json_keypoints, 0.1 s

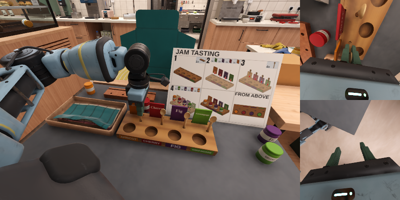R 358 -330 165, 1 0 -100, 91 -41 1, 60. L 463 311 86, -1 0 -100, -88 -48 1, 8. Base. Head 40 38. Camera 217 56 418, 60 51 -62, 64 -77 0
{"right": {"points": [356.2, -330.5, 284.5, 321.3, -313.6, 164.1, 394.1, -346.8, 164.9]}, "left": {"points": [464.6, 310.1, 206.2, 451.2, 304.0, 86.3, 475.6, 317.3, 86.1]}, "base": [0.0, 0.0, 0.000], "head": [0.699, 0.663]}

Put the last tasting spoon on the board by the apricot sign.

{"left": {"points": [464.6, 310.4, 201.7, 452.3, 304.6, 81.8, 474.5, 316.8, 81.6]}}
